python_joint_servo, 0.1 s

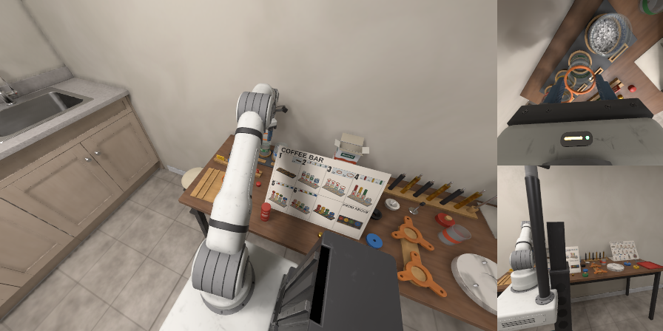R joints 79 55 60 0 65 55, 191 -689 152, 1 0 -100, -72 70 -1, 60. Torso joints 476. Base. Head -66 47. Camera -44 77 757, 28 -62 -73, -91 -41 0
arm.servo_j([1.384, 0.955, 1.048, 0.008, 1.137, 0.955])
arm.gripper.move(0.060)
torso.move(0.476)
base.move(0.000, 0.000, 0.000)
head.move(-1.149, 0.820)

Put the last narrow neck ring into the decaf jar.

arm.servo_j([1.385, 0.958, 1.052, 0.008, 1.127, 0.953])
arm.gripper.move(0.050)
head.move(-1.148, 0.820)
